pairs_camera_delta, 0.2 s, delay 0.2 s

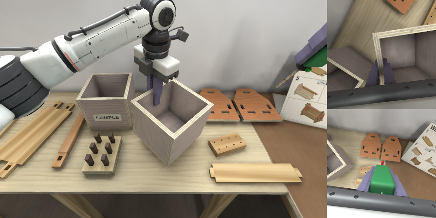R 330 -114 343, 0 41 91, 100 0 0, 42. L -31 -31 519, -7 67 74, 71 56 -44, 12. Base. Head 0 43. Camera 497, 0 -73 -68

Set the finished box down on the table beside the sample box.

R: position x=+0 y=+0 z=-2 rotation rx=+0.1 ry=+0.0 rz=+0.0 grip=-10 | L: position x=-27 y=+2 z=+16 rotation rx=-3.5 ry=-15.3 rz=-21.6 grip=-12 | base forward=+0 left=+0 turn_left=+0.0 | head pan=+0.2 tilt=+0.0
